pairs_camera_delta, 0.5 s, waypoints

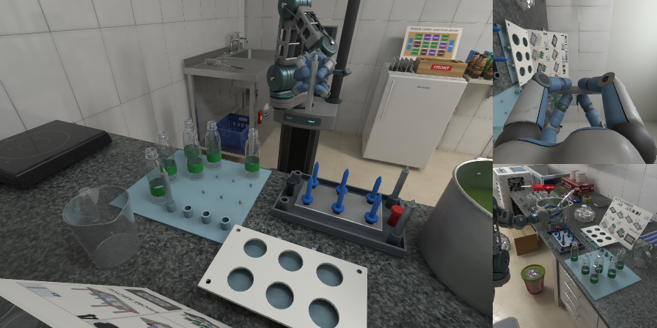R 168 -211 622, -24 52 -82, -68 -69 -25, 22, tips 0 -21 156, 21 0 156, 0 20 157, -20 0 156. Base. Camera 484, 1 -84 -55

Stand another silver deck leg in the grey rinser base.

position x=+0 y=+10 z=+6 grip=-15 thumb thumb_x=+0 thumb_y=+7 thumb_z=-3 index index_x=-11 index_y=-3 index_z=-5 middle middle_x=-1 middle_y=-10 middle_z=-5 ring ring_x=+12 ring_y=-3 ring_z=-6 | base forward=+0 left=+0 turn_left=+0.0
